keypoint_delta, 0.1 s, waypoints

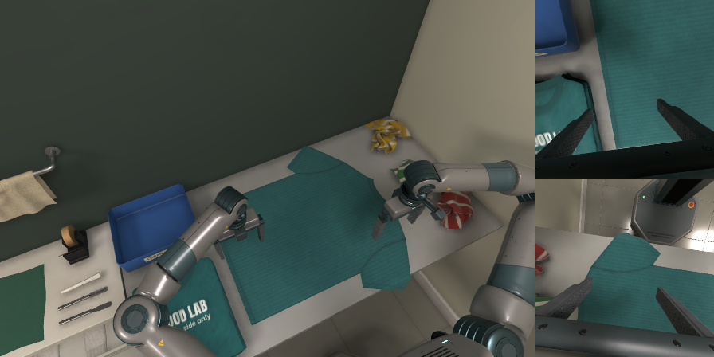R 366 917 497, 0 100 0, -91 0 -42, 128. L -121 968 465, 0 100 0, 91 0 42, 128. Base. Camera 1119, -3 79 61, 100 4 0

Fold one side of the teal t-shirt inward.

R503501502499500499499499499 L503500501499500501499499501 B501499500
